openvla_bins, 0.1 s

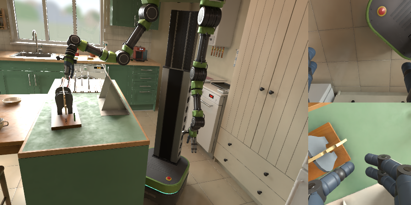R -576 -174 1313, -23 87 44, -5 -46 89, 16, tips 0 -17 145, 12 16 146, -12 16 146. L 281 335 1493, -8 96 25, -15 -26 95, 126, tips 0 75 145, 12 -74 147, -12 -74 147. Base. Camera 1427, 9 -93 -34

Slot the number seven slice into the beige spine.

124 123 146 128 137 134 31 128 128 128 128 128 128 128 128 128 128 128 128 128 128 128 255 128 128 128 128 128 128 128 128 128 128 128 128
